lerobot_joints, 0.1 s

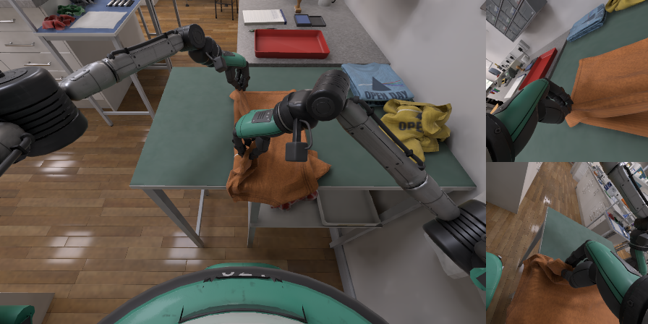R joints 35 34 -40 126 59 -79 -8, 375 -14 967, 2 5 -100, 36 93 5, 0, tips 14 42 123, 17 58 126, 4 55 125, -13 48 122, -27 50 110. L joints 81 19 -83 53 99 -43 -30, 661 12 945, 9 -12 -99, -58 80 -14, 0, tips 16 -50 121, 22 -59 126, 5 -51 123, -13 -50 122, -27 -52 109. Torso joints 298. Base. Head 0 52. Camera 105 0 1341, 56 0 -83, 0 -100 0
{"right_j1.pos": 34.6, "right_j2.pos": 34.2, "right_j3.pos": -39.5, "right_j4.pos": 125.8, "right_j5.pos": 58.8, "right_j6.pos": -79.4, "right_j7.pos": -8.3, "right_grip.pos": 0, "right_thumb_x.pos": 14.2, "right_thumb_y.pos": 42.3, "right_thumb_z.pos": 122.8, "right_index_x.pos": 17.1, "right_index_y.pos": 57.6, "right_index_z.pos": 126.4, "right_middle_x.pos": 4.1, "right_middle_y.pos": 54.7, "right_middle_z.pos": 125.2, "right_ring_x.pos": -12.5, "right_ring_y.pos": 48.4, "right_ring_z.pos": 122.0, "right_little_x.pos": -27.2, "right_little_y.pos": 50.4, "right_little_z.pos": 109.7, "left_j1.pos": 81.1, "left_j2.pos": 18.8, "left_j3.pos": -82.7, "left_j4.pos": 53.5, "left_j5.pos": 98.8, "left_j6.pos": -43.4, "left_j7.pos": -29.6, "left_grip.pos": 0, "left_thumb_x.pos": 15.5, "left_thumb_y.pos": -49.6, "left_thumb_z.pos": 120.7, "left_index_x.pos": 22.2, "left_index_y.pos": -58.6, "left_index_z.pos": 125.8, "left_middle_x.pos": 4.7, "left_middle_y.pos": -50.5, "left_middle_z.pos": 123.0, "left_ring_x.pos": -12.7, "left_ring_y.pos": -50.3, "left_ring_z.pos": 121.5, "left_little_x.pos": -27.2, "left_little_y.pos": -52.0, "left_little_z.pos": 109.1, "t1.pos": 297.7, "forward.pos": 0.0, "left.pos": 0.0, "turn_left.pos": 0.0, "pan.pos": 0.0, "tilt.pos": 52.0}

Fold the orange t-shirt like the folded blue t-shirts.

{"right_j1.pos": 35.5, "right_j2.pos": 32.7, "right_j3.pos": -41.0, "right_j4.pos": 124.2, "right_j5.pos": 59.3, "right_j6.pos": -79.4, "right_j7.pos": -10.3, "right_grip.pos": 0, "right_thumb_x.pos": 18.9, "right_thumb_y.pos": 68.6, "right_thumb_z.pos": 109.6, "right_index_x.pos": 19.3, "right_index_y.pos": 36.8, "right_index_z.pos": 118.1, "right_middle_x.pos": 4.0, "right_middle_y.pos": 47.2, "right_middle_z.pos": 121.8, "right_ring_x.pos": -12.5, "right_ring_y.pos": 48.6, "right_ring_z.pos": 122.0, "right_little_x.pos": -27.2, "right_little_y.pos": 50.3, "right_little_z.pos": 109.7, "left_j1.pos": 80.7, "left_j2.pos": 19.5, "left_j3.pos": -82.4, "left_j4.pos": 53.7, "left_j5.pos": 98.9, "left_j6.pos": -43.5, "left_j7.pos": -30.2, "left_grip.pos": 0, "left_thumb_x.pos": 18.3, "left_thumb_y.pos": -68.3, "left_thumb_z.pos": 110.6, "left_index_x.pos": 20.0, "left_index_y.pos": -40.4, "left_index_z.pos": 118.5, "left_middle_x.pos": 4.9, "left_middle_y.pos": -47.3, "left_middle_z.pos": 121.5, "left_ring_x.pos": -12.7, "left_ring_y.pos": -50.7, "left_ring_z.pos": 121.5, "left_little_x.pos": -27.1, "left_little_y.pos": -52.0, "left_little_z.pos": 109.1, "t1.pos": 297.7, "forward.pos": -0.1, "left.pos": 0.0, "turn_left.pos": 0.0, "pan.pos": 0.0, "tilt.pos": 52.0}
